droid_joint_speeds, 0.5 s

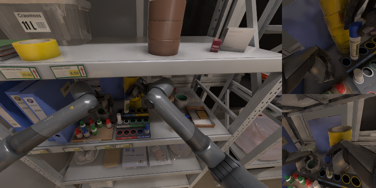R joints 42 19 -33 110 36 -68 71, 589 100 1193, -4 72 -69, 99 10 4, 20, tips 17 30 123, 25 67 124, 6 66 124, -14 43 56. L joints 29 62 -27 122 47 -74 57, 585 214 1106, 1 -17 -98, -100 -4 0, 35, tips 17 -21 123, 26 -72 124, 6 -73 124, -13 -40 67. Torso joints 763. Base. Camera 138 5 1535, 81 4 -58, 5 -100 0

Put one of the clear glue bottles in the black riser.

[0.09, -0.02, -0.08, -0.05, -0.06, -0.10, 0.02, 0.95, 0.000, 0.000, 0.000, 0.000, 0.000, 0.000, 0.000, 0.000, 0.000, 0.000, 0.000, 0.000, 0.00, 0.00, 0.00, 0.00, 0.00, 0.00, 0.00, 0.64, 0.000, 0.000, 0.000, 0.000, 0.000, 0.000, 0.000, 0.000, 0.000, 0.000, 0.000, 0.000, 0.000, 0.000, 0.000, 0.000]
